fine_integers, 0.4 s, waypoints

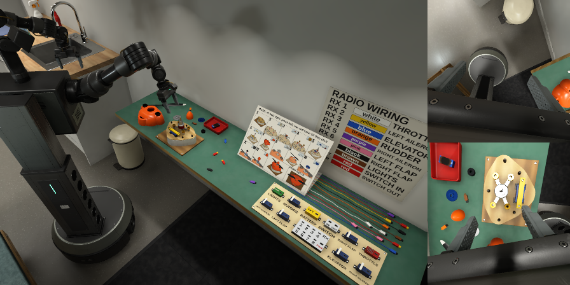R 130 -660 200, -15 -26 -95, -87 49 1, 79. L 484 -41 289, 0 0 -100, 0 -100 0, 110. Base. Camera -1130 -772 1113, 72 -7 -69, -9 -100 0
12987,-65959,20035,14498,-24690,2162,7873,48365,-4085,28928,-31405,-1,1,11000,0,0,0

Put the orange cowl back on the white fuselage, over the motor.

22776,-62250,17626,21859,-20836,1851,10973,48377,-4084,28916,-31410,-2,8,11000,3,1,2
